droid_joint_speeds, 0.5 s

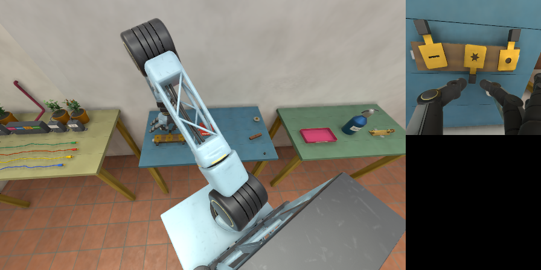R joints -8 48 -13 106 31 23 -90, 728 -17 61, 10 4 -99, 48 87 8, 28, tips 0 -27 176, 30 125 157, 0 24 178, -30 125 157. Torso joints 483. Camera 3 163 924, 51 -33 -80, -54 -84 0

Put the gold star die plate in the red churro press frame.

[0.02, 0.05, 0.03, -0.01, 0.01, -0.06, -0.01, 1.00, 0.000, 0.016, 0.000, 0.000, 0.000, 0.000, 0.000, -0.020, 0.000, 0.000, 0.000, 0.000, 0.000]
